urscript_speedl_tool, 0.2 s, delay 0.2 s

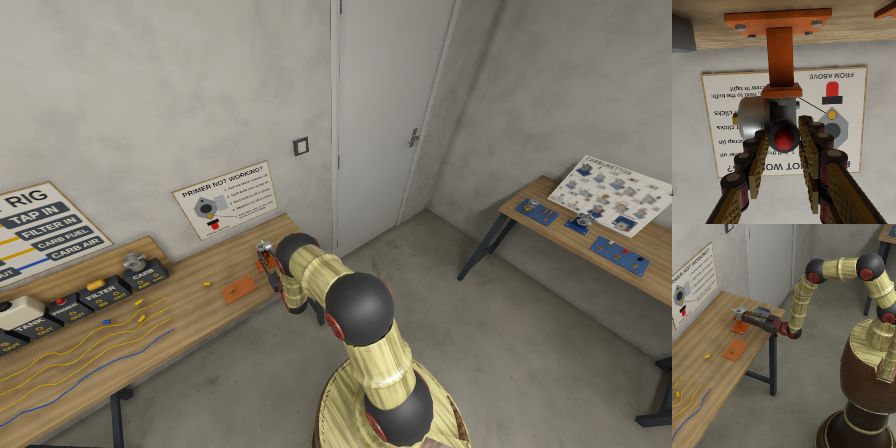R -310 865 647, -59 -1 81, -81 0 -59, 30. Base. Camera 1840, 0 71 70, 100 0 0

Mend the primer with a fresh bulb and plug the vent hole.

speedl(in_tool([-0.003, 0.000, -0.004, 0.00, 0.00, 0.00]), a=5)
rq_move(168)
set_base([0.000, 0.000, 0.00])
